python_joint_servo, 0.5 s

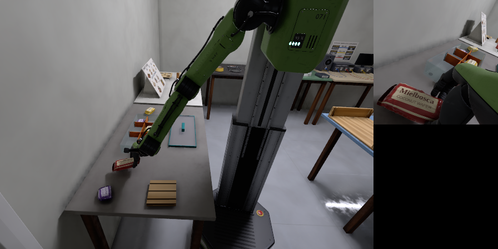R joints -8 34 57 -79 153, 186 -581 814, 6 -30 -95, -88 -46 9, 45, tips 14 16 124, 24 76 125, 6 77 125, -10 42 57. Torso joints 904. Base. Camera 780 -231 1433, -84 -14 -53, -20 98 5
arm.servo_j([-0.141, 0.596, 0.989, -1.373, 2.670])
arm.gripper.move(0.045)
arm.move_thumb(0.014, 0.016, 0.124)
arm.move_index(0.024, 0.076, 0.125)
arm.move_middle(0.006, 0.077, 0.125)
arm.move_ring(-0.010, 0.042, 0.057)
torso.move(0.904)
base.move(0.000, 0.000, 0.000)

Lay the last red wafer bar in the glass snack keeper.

arm.servo_j([-0.691, 0.828, 1.291, -1.029, 2.494])
arm.gripper.move(0.031)
arm.move_thumb(0.016, 0.036, 0.120)
arm.move_index(0.023, 0.066, 0.123)
arm.move_middle(0.006, 0.066, 0.123)
arm.move_ring(-0.010, 0.043, 0.056)
